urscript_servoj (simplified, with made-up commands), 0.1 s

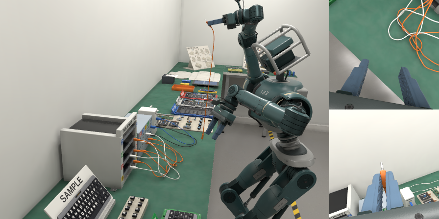R joints 158 -6 -91 59 -107 110 -110, 403 0 1482, 87 -43 -24, -44 -90 1, 8. L joints 117 66 -99 134 -101 91 -97, 411 270 1027, 48 15 -87, 30 -95 0, 50. Torso joints 342. Base. Camera 690 1499 1544, -5 -95 -31, -100 4 4
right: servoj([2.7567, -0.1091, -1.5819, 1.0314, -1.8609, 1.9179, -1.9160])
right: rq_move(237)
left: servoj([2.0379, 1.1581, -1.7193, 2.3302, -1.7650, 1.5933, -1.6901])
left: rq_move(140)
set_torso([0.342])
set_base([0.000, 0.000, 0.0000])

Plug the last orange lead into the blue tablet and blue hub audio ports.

right: servoj([2.7569, -0.1099, -1.5820, 1.0304, -1.8611, 1.9182, -1.9163])
right: rq_move(255)
left: servoj([2.0379, 1.1590, -1.7192, 2.3308, -1.7654, 1.5928, -1.6904])
set_base([0.010, 0.032, -0.0433])
